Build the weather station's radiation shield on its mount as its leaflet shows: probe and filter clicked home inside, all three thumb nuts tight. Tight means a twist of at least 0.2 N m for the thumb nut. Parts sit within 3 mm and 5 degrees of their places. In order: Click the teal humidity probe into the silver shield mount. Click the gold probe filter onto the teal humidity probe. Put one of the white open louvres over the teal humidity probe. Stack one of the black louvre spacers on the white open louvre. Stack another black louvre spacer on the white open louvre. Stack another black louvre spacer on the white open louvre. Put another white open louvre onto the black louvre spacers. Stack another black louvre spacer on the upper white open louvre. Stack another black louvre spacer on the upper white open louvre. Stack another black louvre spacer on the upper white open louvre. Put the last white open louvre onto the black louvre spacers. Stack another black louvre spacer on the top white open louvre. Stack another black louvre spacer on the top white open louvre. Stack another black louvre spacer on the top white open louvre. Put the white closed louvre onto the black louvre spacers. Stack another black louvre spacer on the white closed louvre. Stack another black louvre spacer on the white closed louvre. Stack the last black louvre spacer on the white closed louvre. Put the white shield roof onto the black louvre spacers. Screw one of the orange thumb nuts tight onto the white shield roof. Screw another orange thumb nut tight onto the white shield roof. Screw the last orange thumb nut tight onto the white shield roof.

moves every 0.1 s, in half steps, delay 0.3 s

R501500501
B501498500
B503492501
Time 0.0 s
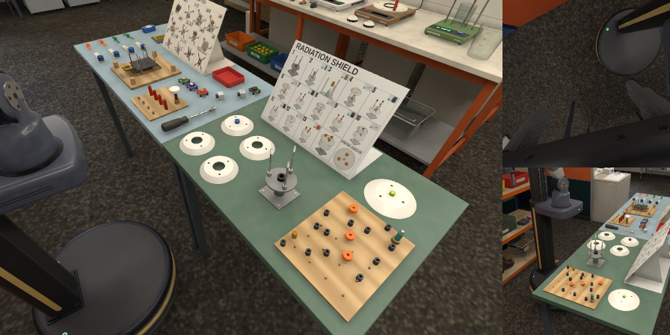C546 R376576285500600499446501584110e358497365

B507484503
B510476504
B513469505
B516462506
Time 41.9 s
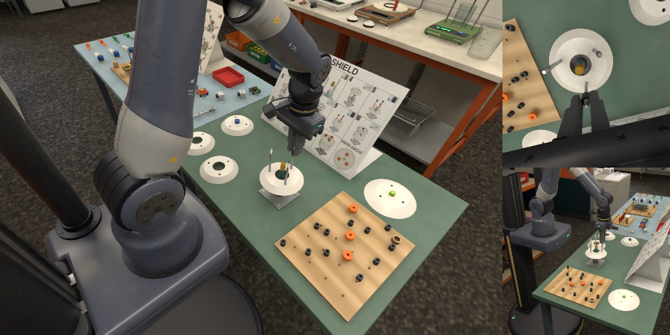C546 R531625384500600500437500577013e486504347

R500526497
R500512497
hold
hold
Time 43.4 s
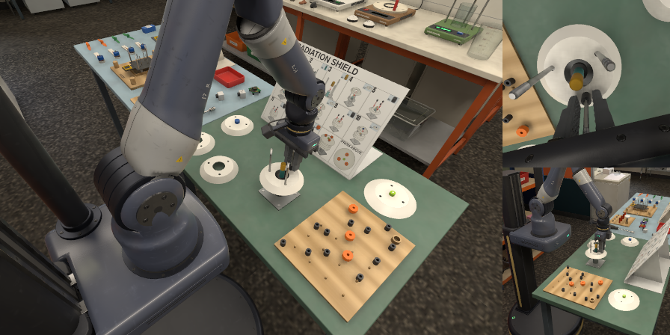C546 R531637384500600500437500577020e494509354

R498408489
R495414474500502500500
R488444443500506500500
R480482414500510500500
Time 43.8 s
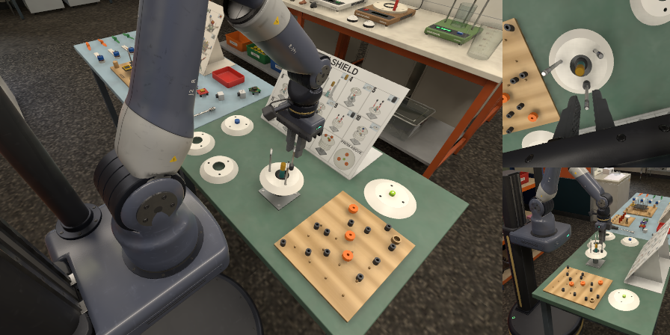C546 R531621384500600500437500577024e486504347

R479500402500512500500
R479510402499512501500
R483526406499512501500
R486544412500512500500
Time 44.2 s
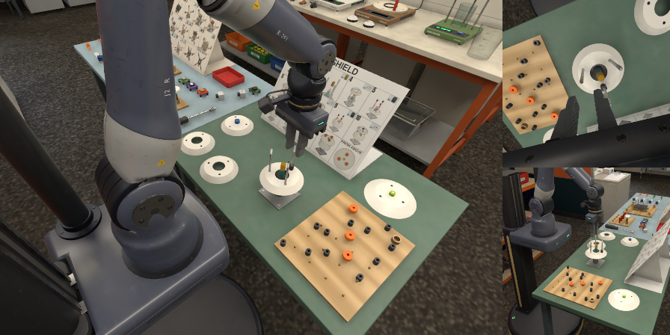C546 R528612370500600501441500581024e476498336

R490564425499512499500
R494578438497512500500
R496586446499512501500
R499584452500512500500
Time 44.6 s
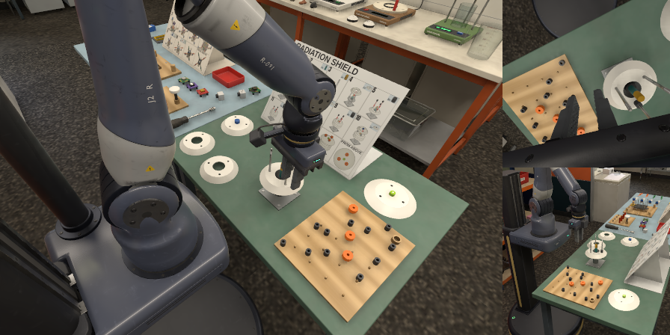C546 R524619351500600501449499586024e472497329

R499578460499508499500
R498570472499506499500
R498554483
R499532493
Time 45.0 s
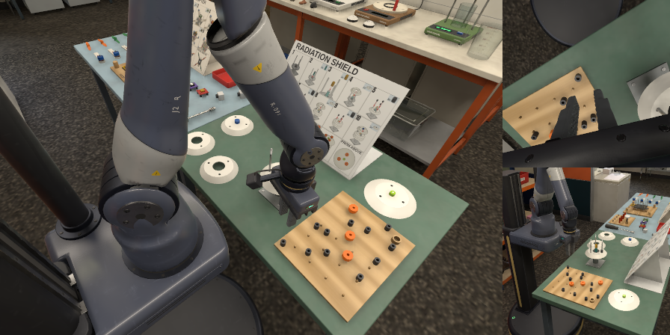C546 R524637339500600500456500590024e488501331

R499514499
hold
hold
hold
